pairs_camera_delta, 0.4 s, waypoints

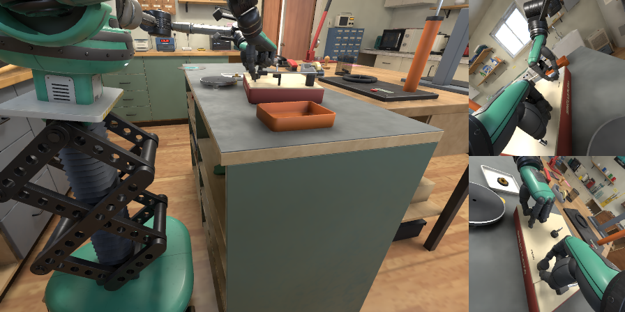R 73 -265 763, -1 88 48, 64 -37 68, 7, tips 14 31 123, 16 60 125, 7 45 63, -10 41 57, -21 41 51. L 66 -313 879, 15 99 8, -35 -3 94, 0, tips 21 -44 80, 17 -50 125, 6 -44 74, -10 -40 66, -22 -38 60. Base. Camera 1057, 1 -88 -47

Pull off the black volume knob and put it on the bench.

R: position x=+1 y=-3 z=+0 rotation rx=+0.0 ry=-0.1 rz=+0.1 grip=-7 thumb thumb_x=+4 thumb_y=+24 thumb_z=-8 index index_x=+5 index_y=-26 index_z=-11 middle middle_x=+0 middle_y=+0 middle_z=+0 ring ring_x=+0 ring_y=+2 ring_z=-1 little little_x=+1 little_y=-1 little_z=+0 | L: position x=+0 y=+11 z=+5 rotation rx=+0.6 ry=-0.5 rz=+0.5 thumb thumb_x=+0 thumb_y=+0 thumb_z=+0 index index_x=-1 index_y=-3 index_z=+1 middle middle_x=+0 middle_y=+0 middle_z=+1 ring ring_x=+0 ring_y=+0 ring_z=+0 little little_x=+0 little_y=+0 little_z=+0 | base forward=+0 left=+1 turn_left=+0.0
